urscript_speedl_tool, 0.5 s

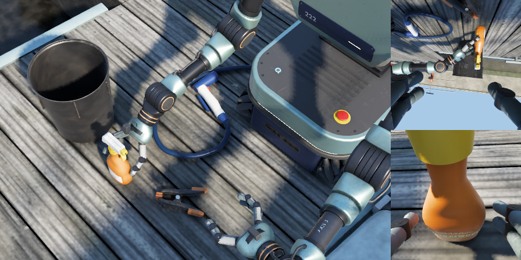R -216 1309 700, -53 63 -57, -73 1 68, 96, tips 0 -58 145, 12 55 147, -12 56 147. L 89 1105 448, -52 38 76, -81 6 -58, 83, tips 0 51 146, 12 -50 147, -12 -50 147. Camera 1388, 1 85 53, 100 -1 0

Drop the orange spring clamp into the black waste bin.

speedl(in_tool([-0.051, 0.017, -0.027, 0.05, -0.50, -0.07]), a=5) # right
rq_move(88) # right
set_thumb([0.000, 0.020, 0.000]) # right
set_index([0.000, -0.023, -0.001]) # right
set_middle([0.000, -0.024, 0.000]) # right
speedl(in_tool([0.000, 0.000, 0.000, 0.00, 0.00, 0.00]), a=5) # left
rq_move(85) # left
set_thumb([0.000, 0.000, 0.000]) # left
set_index([0.000, 0.000, 0.000]) # left
set_middle([0.000, 0.000, 0.000]) # left
